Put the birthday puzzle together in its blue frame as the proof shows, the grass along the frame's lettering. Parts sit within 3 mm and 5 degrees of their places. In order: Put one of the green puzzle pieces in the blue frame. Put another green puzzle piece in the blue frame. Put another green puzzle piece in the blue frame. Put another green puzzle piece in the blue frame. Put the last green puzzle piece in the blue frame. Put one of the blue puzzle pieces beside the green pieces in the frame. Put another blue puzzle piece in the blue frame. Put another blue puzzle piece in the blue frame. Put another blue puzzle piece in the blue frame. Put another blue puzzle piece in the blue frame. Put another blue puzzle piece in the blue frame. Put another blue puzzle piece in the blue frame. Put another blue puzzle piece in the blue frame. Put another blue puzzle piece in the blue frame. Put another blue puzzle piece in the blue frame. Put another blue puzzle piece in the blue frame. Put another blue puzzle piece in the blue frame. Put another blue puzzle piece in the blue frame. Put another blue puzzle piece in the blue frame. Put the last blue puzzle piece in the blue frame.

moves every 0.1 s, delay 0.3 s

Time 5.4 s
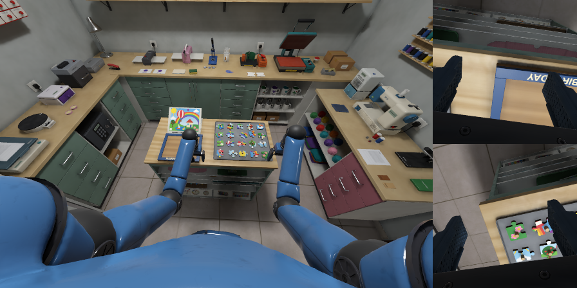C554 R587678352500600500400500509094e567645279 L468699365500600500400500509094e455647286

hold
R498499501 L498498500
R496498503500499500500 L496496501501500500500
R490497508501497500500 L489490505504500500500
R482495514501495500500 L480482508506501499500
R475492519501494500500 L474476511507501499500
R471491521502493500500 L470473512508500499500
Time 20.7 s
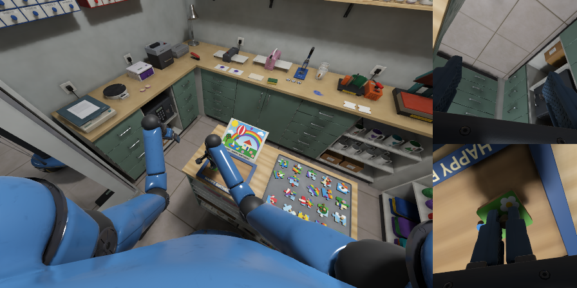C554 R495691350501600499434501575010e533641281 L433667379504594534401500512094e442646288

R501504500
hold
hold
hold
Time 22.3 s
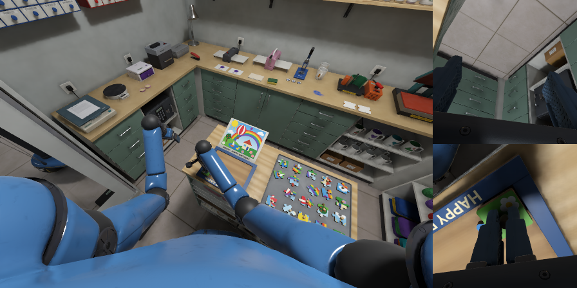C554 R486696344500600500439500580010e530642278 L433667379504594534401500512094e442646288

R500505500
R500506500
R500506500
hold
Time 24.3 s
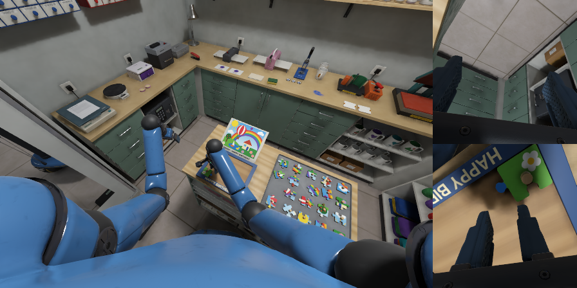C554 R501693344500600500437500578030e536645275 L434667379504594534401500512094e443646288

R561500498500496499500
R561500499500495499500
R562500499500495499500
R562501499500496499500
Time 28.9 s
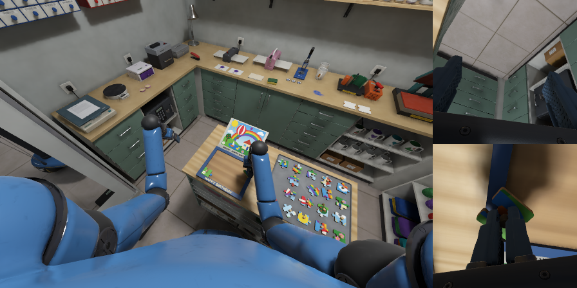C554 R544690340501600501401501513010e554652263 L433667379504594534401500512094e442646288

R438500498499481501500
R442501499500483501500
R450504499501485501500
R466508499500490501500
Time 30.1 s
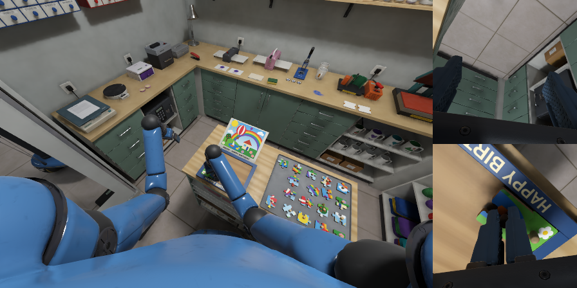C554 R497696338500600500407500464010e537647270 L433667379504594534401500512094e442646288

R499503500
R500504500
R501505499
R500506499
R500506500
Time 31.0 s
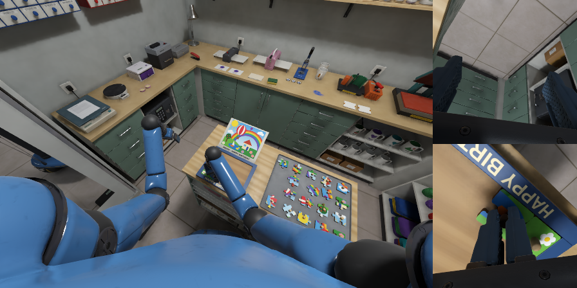C554 R497699338500600500407500464010e538648270 L433667379504594534401500512094e442646288

hold
hold
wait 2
R500499500
R500496500
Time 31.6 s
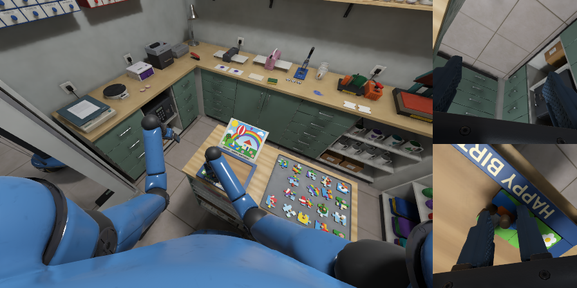C554 R497699338500600500407500464030e537648270 L433667379504594534401500512094e442646288

R501492500
R505489501
R513487502500499500500
R530489505500498500500
R546492510500496500500
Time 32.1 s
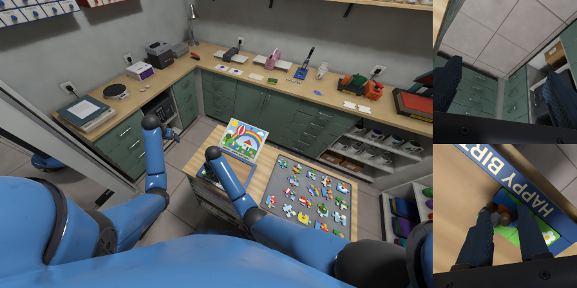C554 R497698338500600500407500464030e537647270 L433667379504594534401500512094e442646288

R557495512500495500500
R561498512500495499500
R563500513500495499500
R563501513500495499500
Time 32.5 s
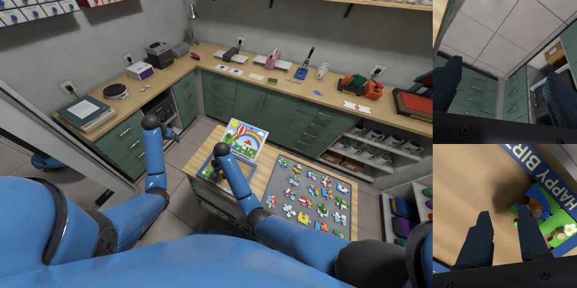C554 R510693341500600500408500461030e542649269 L434667379504594534401500512094e443646288

R563500513500495499500
R563500513500494500500
R563500513500494500500
R563500513501495499500
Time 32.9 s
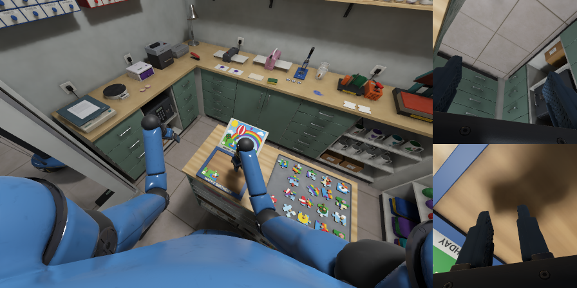C554 R537693347500600500411500454030e550649269 L433667379504594534401500512094e442646288

R563499513501495499500
R563500513500495499500
R564501514500495499500
R563502514500494499500
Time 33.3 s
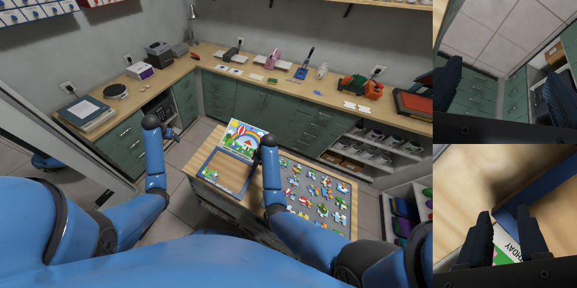C554 R565693352499600500415499447030e559648274 L433667379504594534401500512094e442646288

R558504513500495499500
R550507511501496499500
R534507507501497499500
R518504504
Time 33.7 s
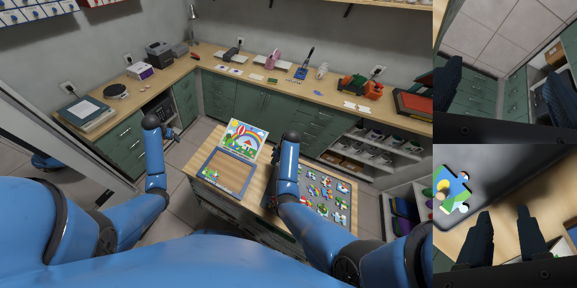C554 R593694358499600500420499440030e569643282 L433667379504594534401500512094e442646288

R506502502
R501500501
hold
hold
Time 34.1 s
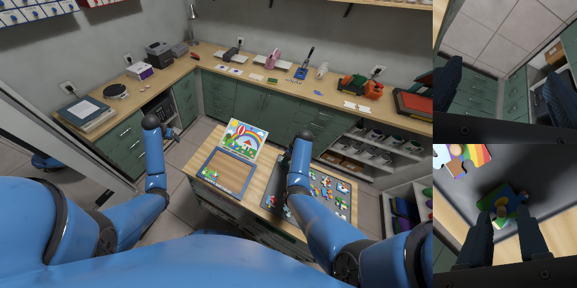C554 R608696361500600500423500436030e576638287 L433667379504594534401500512094e442646288

R500506500
R500511500
R500511500
R500509500
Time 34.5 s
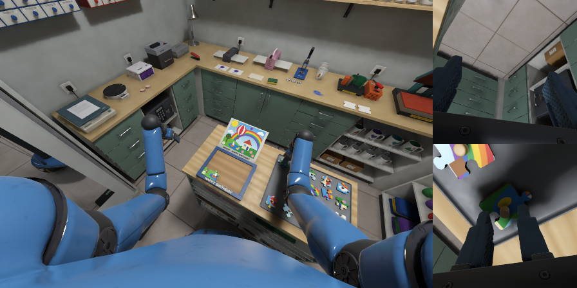C554 R609696361500600500423500436030e577638288 L433667379504594534401500512094e442646288

R500506499
hold
hold
hold
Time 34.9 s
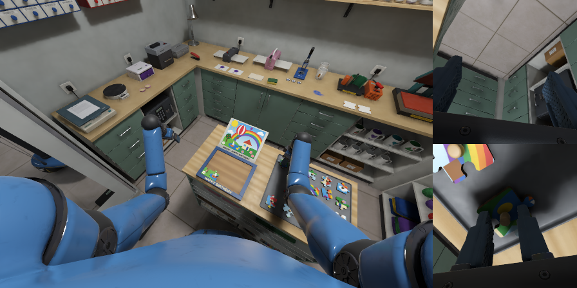C554 R609701362500600500423500436030e577637288 L433667379504594534401500512094e442646288

R500500500500500500470
hold
hold
hold
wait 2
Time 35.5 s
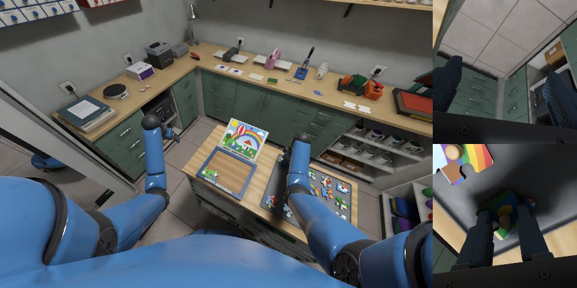C554 R609702361500600500423500436030e577637288 L433667379504594534401500512094e442646288

hold
hold
R500496500
R500491500
R497484499500501500500
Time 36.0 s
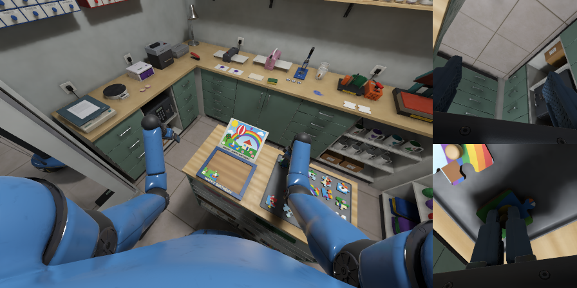C554 R609702361500600500423500436010e577637288 L433667379504594534401500512094e442646288

R492478498500503500500
R481478494499509500500
R466483490499516500500
R453490486500522500500
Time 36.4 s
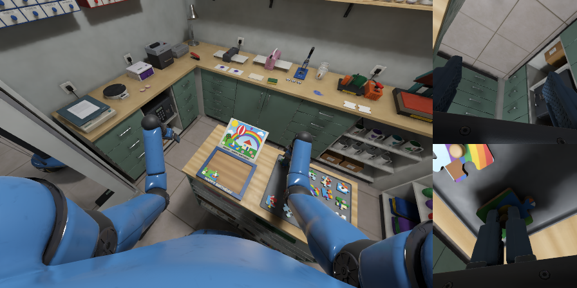C554 R608698361500600501422501437010e577638287 L433667379504594534401500512094e442646288

R446495484500525501500
R443499483500527501500
R442500483499527501500
R442501483499527501500
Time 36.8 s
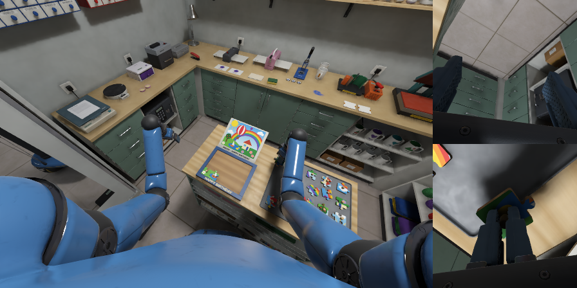C554 R594691357501600501410501456010e569643282 L433667379504594534401500512094e442646288

R442501483500527501500
R443500483500527500500
R443500483500528500500
R442500483500528501500
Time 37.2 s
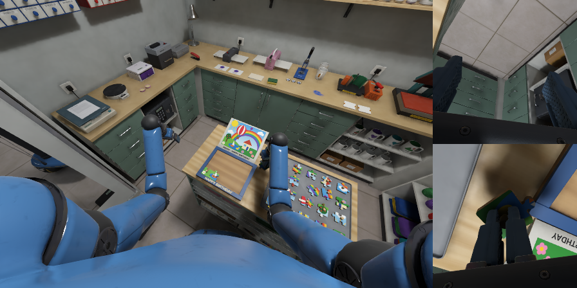C554 R569690350500600500400500495010e560648272 L433667379504594534401500512094e442646288

R442501483500527501500
R442500483500527501500
R443500483500527501500
R445502484499526501500
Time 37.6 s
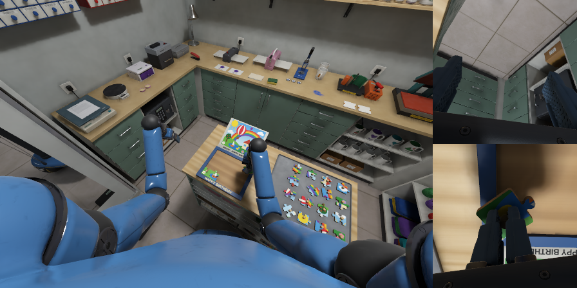C554 R544690343501600500407501536010e553651265 L433667379504594534401500512094e442646288

R449503485499524501500
R461506488500519501500
R477510493500511501500
R489511497500505501500
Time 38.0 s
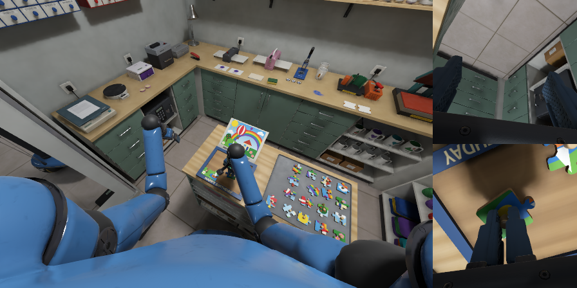C554 R519690335501600500428501570010e547651263 L433667379504594534401500512094e442646288

R496508499
R500505500
hold
R500501500
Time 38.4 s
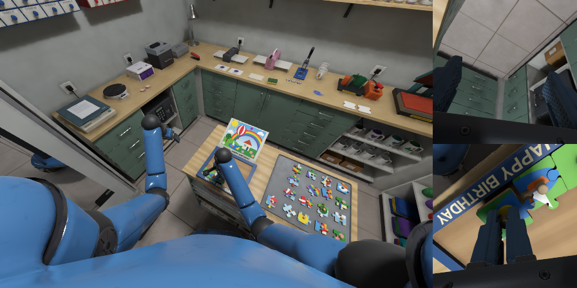C554 R508694332500600500443500582010e544651262 L434667379504594534401500512094e442646288

hold
hold
R500501500
R500502500
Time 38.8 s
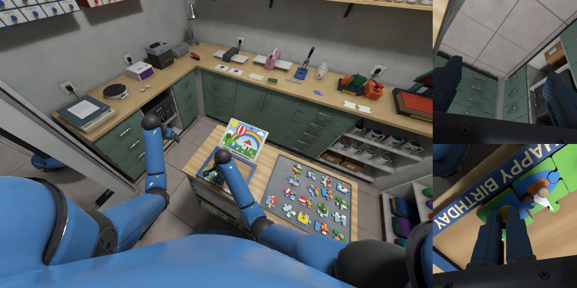C554 R508696332500600500443500582010e544651262 L433667379504594534401500512094e442646288

R500504500
R500506500
R500507499
R500506499
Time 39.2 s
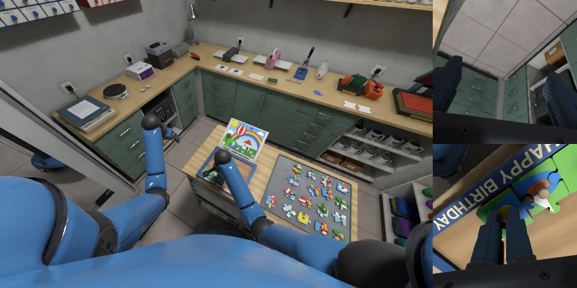C554 R508696332500600500443500582010e544651262 L433667379504594534401500512094e442646288

R500503500
hold
R500500500
hold
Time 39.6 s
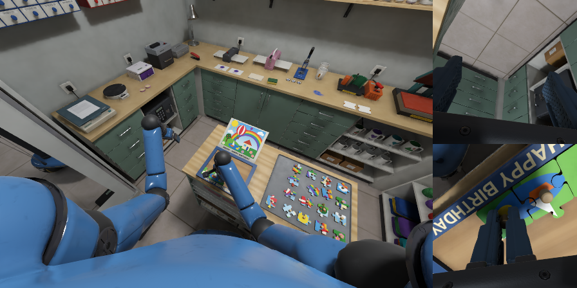C554 R508699332500600500443500582010e544651261 L433667379504594534401500512094e442646288

R500500500500500500520
hold
hold
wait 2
R500497500
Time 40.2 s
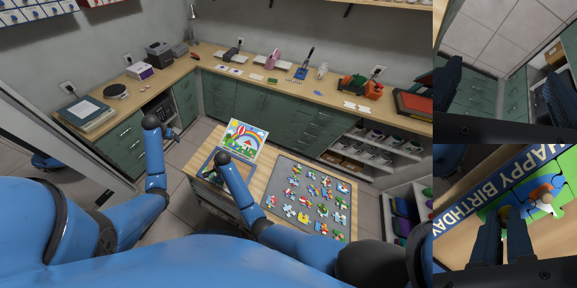C554 R508699332500600500443500582019e544651262 L433667379504594534401500512094e442646288

R501493500
R505489499500501500500
R513487497500502500500
R528489494500503500500
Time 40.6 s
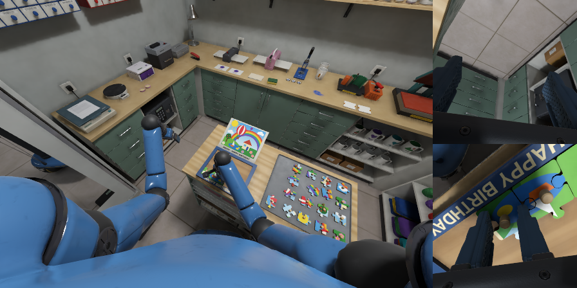C554 R508699332500600500443500582030e544651262 L433667379504594534401500512094e442646288

R544492491500505500500
R555496489500507500500
R559498488500508499500
R561500488500508499500
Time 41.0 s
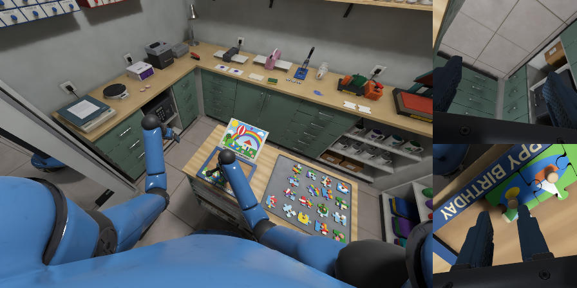C554 R514694331500600500446500584030e547652259 L434667379504594534401500512094e443646288

R561500488500507499500
R560500488499507499500
R560500488499508499500
R561500489500508499500
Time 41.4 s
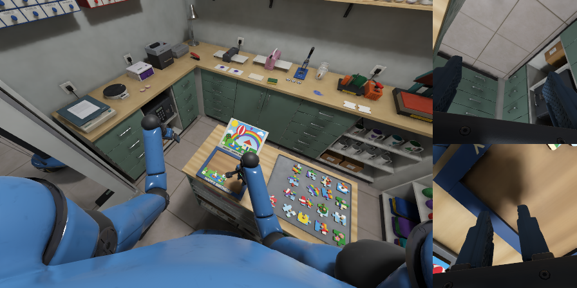C554 R539693326499600500456499590030e554654250 L433667379504594534401500512094e442646288

R562501489500507499500
R562501489500507499500
R561500489500508499500
R561500489500508499500
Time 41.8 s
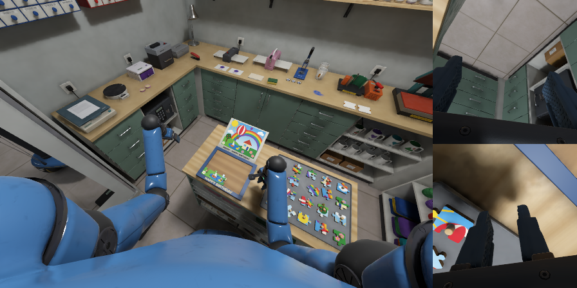C554 R566693321499600500466500594030e557655244 L433667379504594534401500512094e442646288

R562500488500507499500
R562500489500508499500
R562500489499508499500
R562499488499507499500
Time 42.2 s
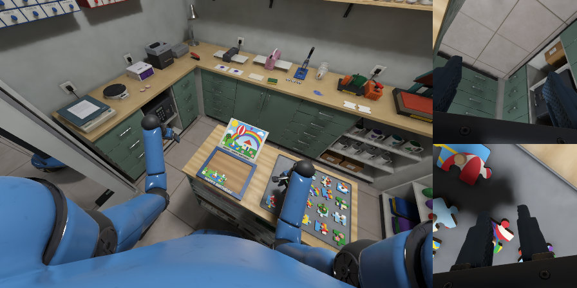C554 R592693316499600500477500597030e559655246 L433667379504594534401500512094e442646288

R562499488500507499500
R562500489500508499500
R562500489500508499500
R562501489500508499500
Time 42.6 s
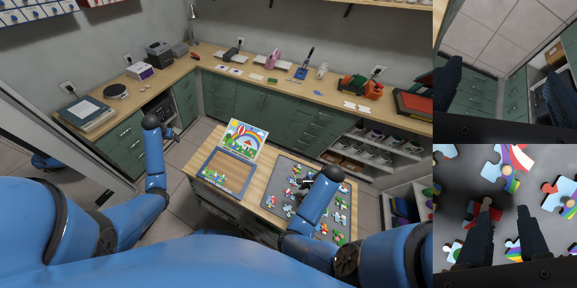C554 R619693310499600500488500599030e568653253 L433667379504594534401500512094e442646288

R561502489499507499500
R557504489499507499500
R549506491500506499500
R533506494500504499500
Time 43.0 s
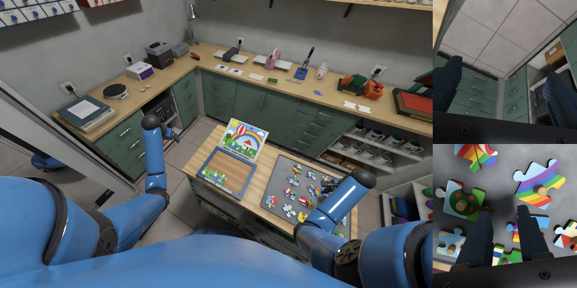C554 R646693305499600500500500600030e583648259 L433667379504594534401500512094e442646288

R517505497500502499500
R507502499
hold
hold
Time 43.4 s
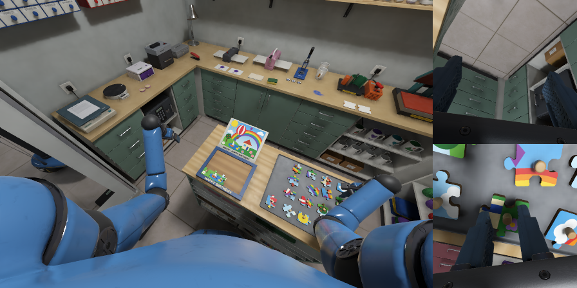C554 R666696301499600500509500600030e597641262 L433667379504594534401500512094e442646288

hold
R500506501
R500511501
R500512500
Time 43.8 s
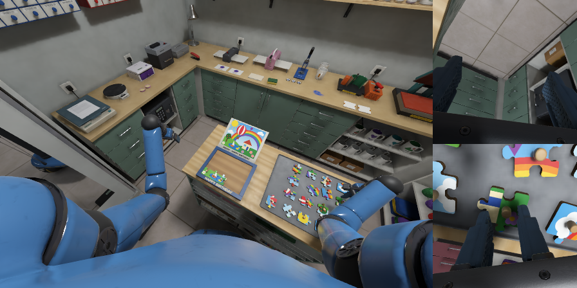C554 R668696301500600500509500600030e599641262 L433667379504594534401500512094e442646288

R501510500
R500506500
hold
hold
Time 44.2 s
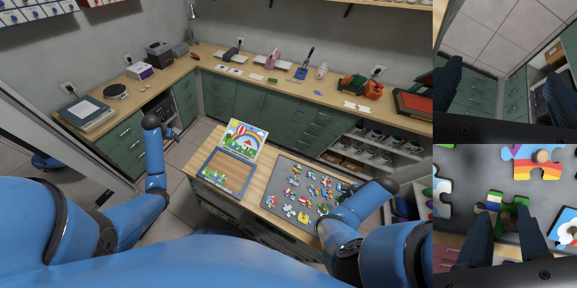C554 R668700301500600500509500600030e599641263 L433667379504594534401500512094e442646288

hold
R500500500500500500470
hold
hold
R500499499
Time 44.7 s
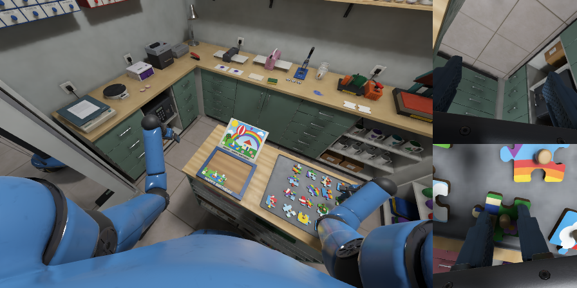C554 R668702301500600500509500600030e599640263 L433667379504594534401500512094e442646288

hold
hold
R500497500
R500491500
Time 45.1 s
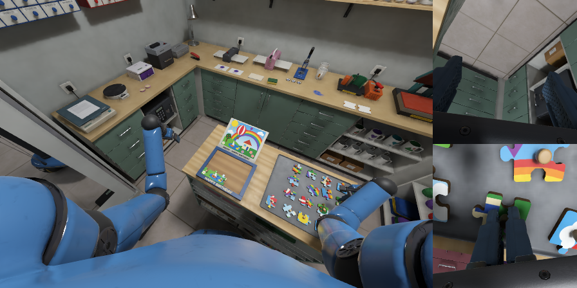C554 R668702301500600500509500600010e599640263 L433667379504594534401500512094e442646288

R497484501500498500500
R491479501500495500500
R479479503500488500500
R463482506500478500500
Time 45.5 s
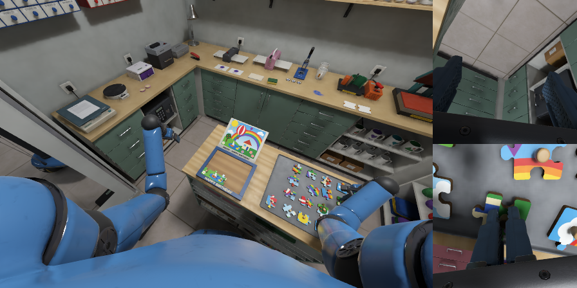C554 R668699301500600500509500600010e599641262 L433667379504594534401500512094e442646288

R449489509500470500500
R441495510500466501500
R438499510500464501500
R438501510500463501500
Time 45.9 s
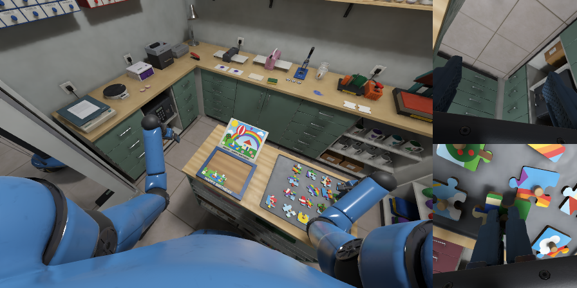C554 R656691303501600500484500599010e591644261 L433667379504594534401500512094e442646288

R438501510500462501500
R438500510500462501500
R437500510500462500500
R437501510500463500500
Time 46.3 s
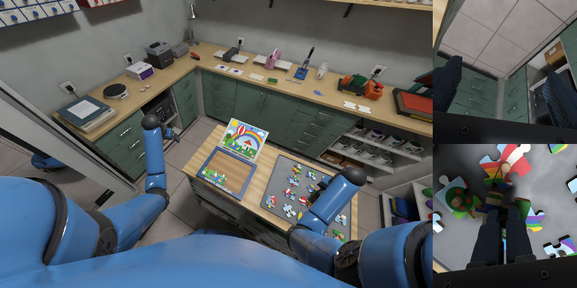C554 R630690308501600500435500576010e575651256 L433667379504594534401500512094e442646288

R437501510500463501500
R438501510500462501500
R438500510500462501500
R438500510500463501500
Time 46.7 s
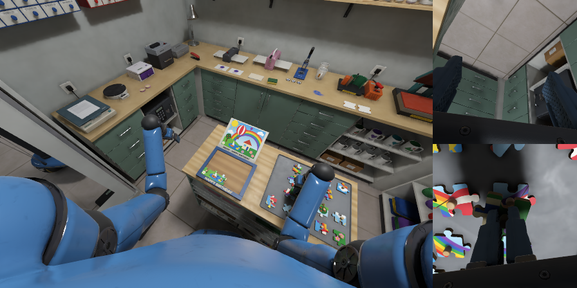C554 R602690312501600500404501529010e562654248 L433667379504594534401500512094e442646288

R438501510500463501500
R437501511500463501500
R437500511500462501500
R437500511500462501500
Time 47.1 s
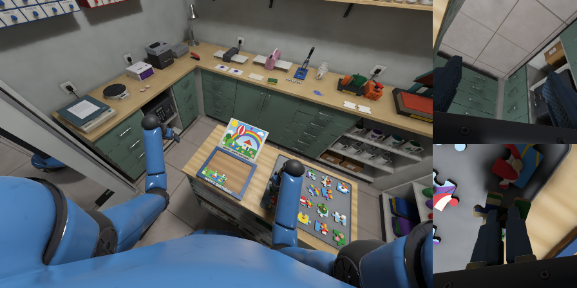C554 R575690316501600500404501473010e557655242 L433667379504594534401500512094e442646288

R437500510500463501500
R438500510500463501500
R440501510500464501500
R445503510500467501500
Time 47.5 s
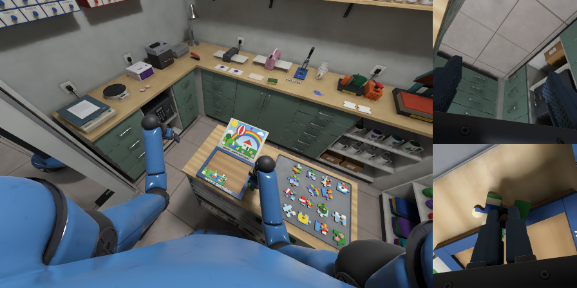C554 R548690321501600500434501425010e555655244 L433667379504594534401500512094e442646288

R457506507500475501500
R474509504500485501500
R488510502500493501500
R496509501
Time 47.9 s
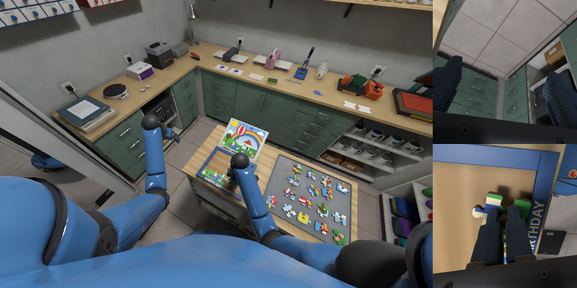C554 R523691325501600500479500402010e551654252 L433667379504594534401500512094e442646288

R500506501
R500502500
hold
hold
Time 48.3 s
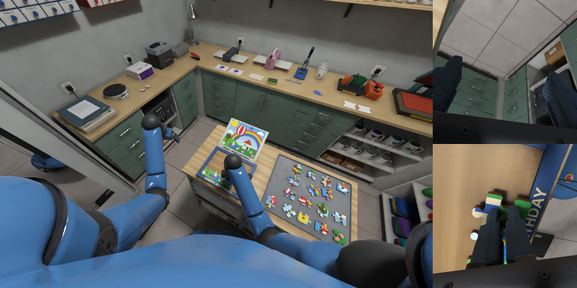C554 R518695326500600500488500401010e549653254 L433667379504594534401500512094e442646288

hold
R501501500
R501503500
R500505500
R500506500
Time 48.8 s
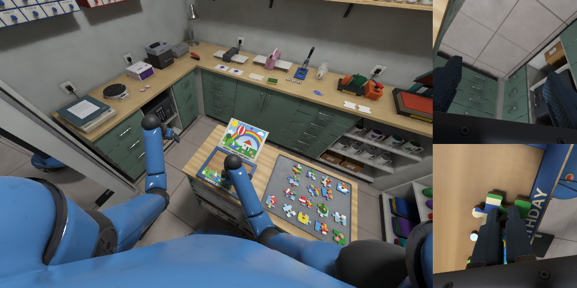C554 R518696326500600500488500401010e549653254 L433667379504594534401500512094e442646288

R500506500
R500505500
R500503499
R500501499
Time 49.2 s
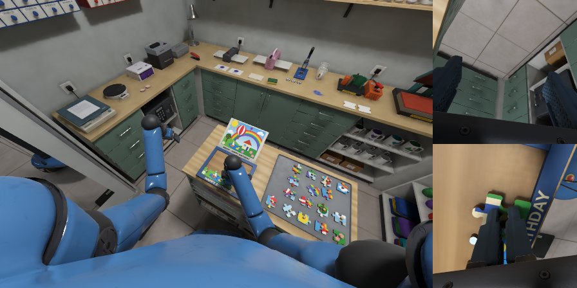C554 R519698326500600500488500401010e549653253 L433667379504594534401500512094e442646288

hold
hold
R500500500500500500520
hold
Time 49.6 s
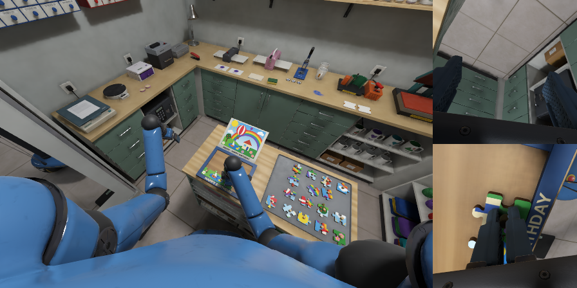C554 R519699326500600500488500401010e550654253 L433667379504594534401500512094e442646288

hold
hold
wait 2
R500498500
R500495500
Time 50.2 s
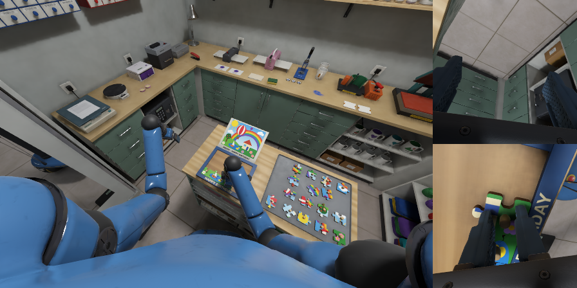C554 R519699326500600500488500401030e550654253 L433667379504594534401500512094e442646288

R503491499
R508488497500501500500
R520488492500504500500
R536490486500507500500
